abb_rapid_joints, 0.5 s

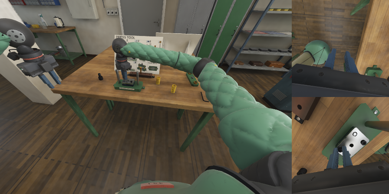R joints 84 27 -77 98 -95 100 129, 778 2 930, 0 0 -100, -85 -53 0, 13. L joints 107 67 -93 122 102 -97 -64, 623 340 1030, 0 0 -100, 86 -50 0, 26. Torso joints 551. Camera 144 -14 1314, 71 -16 -69, -21 -98 0
T_ROB_R: MoveAbsJ [83.9,26.6,-77.1,98.2,-94.6,100.1,128.5], vmax, fine, tool0;
T_ROB_R: g_MoveTo 12.5;
T_ROB_L: MoveAbsJ [107.5,67.0,-92.8,122.2,102.4,-97.3,-64.2], vmax, fine, tool0;
T_ROB_L: g_MoveTo 25.7;
Set_torso [550.6];

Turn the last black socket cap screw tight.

T_ROB_R: MoveAbsJ [83.5,26.5,-76.7,97.9,-94.7,100.6,163.4], vmax, fine, tool0;
T_ROB_R: g_MoveTo 0.2;
T_ROB_L: MoveAbsJ [107.4,67.0,-92.9,122.2,102.4,-97.3,-64.3], vmax, fine, tool0;
